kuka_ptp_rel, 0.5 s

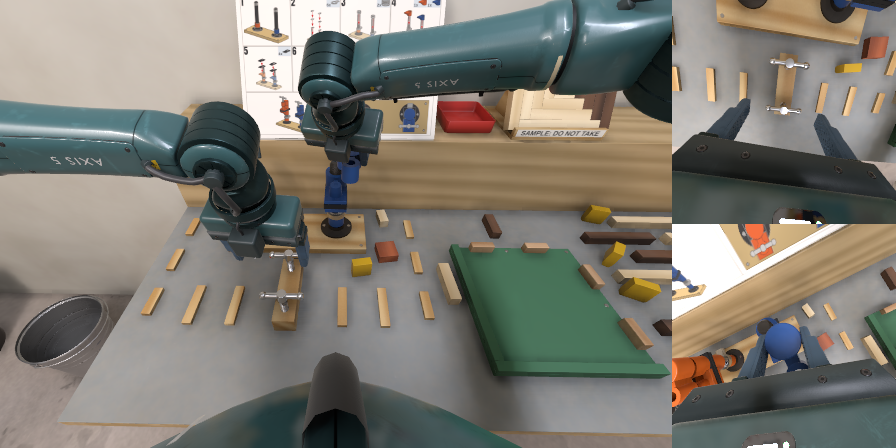R joints 112 12 -106 90 -104 80 95, 558 -25 239, 57 -15 -81, -26 -97 0, 43. L joints 102 37 -97 124 -94 83 81, 387 98 171, 22 -2 -98, -12 -99 0, 90. Torso joints 369. Base. Head 0 44. Camera 112 0 501, 72 0 -69, 0 -100 0

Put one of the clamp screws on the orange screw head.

R: GRIP(34.5)
L: PTP_REL {A1 -1.18, A2 -2.01, A3 -3.03, A4 4.20, A5 -3.19, A6 -0.89, A7 11.57}
